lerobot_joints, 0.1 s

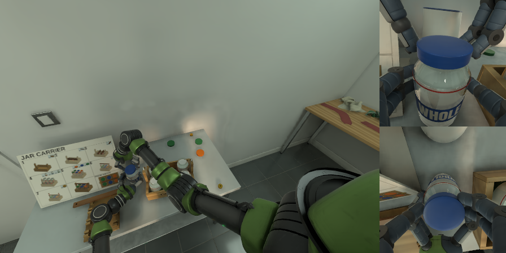R joints -28 43 63 31 -82 127, 641 139 120, 0 -2 -100, -12 -99 2, 49, tips 0 -34 145, 12 28 146, -12 36 147. L joints 7 -3 92 81 -64 10, 627 137 67, 94 -27 -20, -27 -96 0, 63, tips 0 38 144, 12 -42 146, -12 -42 147. Torso joints 634. Base. Head -20 41. Camera 113 -28 808, 71 -26 -66, -34 -94 0
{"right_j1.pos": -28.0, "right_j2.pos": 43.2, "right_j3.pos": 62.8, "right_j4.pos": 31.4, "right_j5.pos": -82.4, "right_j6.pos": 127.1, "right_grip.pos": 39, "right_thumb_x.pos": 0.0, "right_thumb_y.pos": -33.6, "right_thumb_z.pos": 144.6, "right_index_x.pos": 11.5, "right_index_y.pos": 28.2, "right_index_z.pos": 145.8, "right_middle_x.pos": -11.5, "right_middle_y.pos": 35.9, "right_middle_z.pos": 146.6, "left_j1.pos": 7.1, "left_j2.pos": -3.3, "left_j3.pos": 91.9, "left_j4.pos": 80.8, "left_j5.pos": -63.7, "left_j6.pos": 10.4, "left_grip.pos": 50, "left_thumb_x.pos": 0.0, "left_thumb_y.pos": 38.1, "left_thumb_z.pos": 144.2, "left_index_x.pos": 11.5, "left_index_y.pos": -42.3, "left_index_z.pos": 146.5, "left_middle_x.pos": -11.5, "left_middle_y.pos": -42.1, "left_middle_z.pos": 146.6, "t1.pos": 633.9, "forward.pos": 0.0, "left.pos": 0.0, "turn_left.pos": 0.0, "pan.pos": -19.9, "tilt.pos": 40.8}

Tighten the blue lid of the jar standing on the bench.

{"right_j1.pos": -28.1, "right_j2.pos": 42.7, "right_j3.pos": 63.2, "right_j4.pos": 31.3, "right_j5.pos": -82.3, "right_j6.pos": 127.7, "right_grip.pos": 43, "right_thumb_x.pos": 0.0, "right_thumb_y.pos": -36.5, "right_thumb_z.pos": 144.6, "right_index_x.pos": 11.5, "right_index_y.pos": 31.2, "right_index_z.pos": 145.8, "right_middle_x.pos": -11.5, "right_middle_y.pos": 39.4, "right_middle_z.pos": 146.6, "left_j1.pos": 6.7, "left_j2.pos": -3.2, "left_j3.pos": 91.9, "left_j4.pos": 80.7, "left_j5.pos": -62.7, "left_j6.pos": 10.8, "left_grip.pos": 38, "left_thumb_x.pos": 0.0, "left_thumb_y.pos": 3.1, "left_thumb_z.pos": 133.1, "left_index_x.pos": 11.5, "left_index_y.pos": -10.6, "left_index_z.pos": 139.5, "left_middle_x.pos": -11.5, "left_middle_y.pos": -10.6, "left_middle_z.pos": 139.5, "t1.pos": 633.8, "forward.pos": 0.2, "left.pos": 0.0, "turn_left.pos": 0.0, "pan.pos": -19.9, "tilt.pos": 40.8}
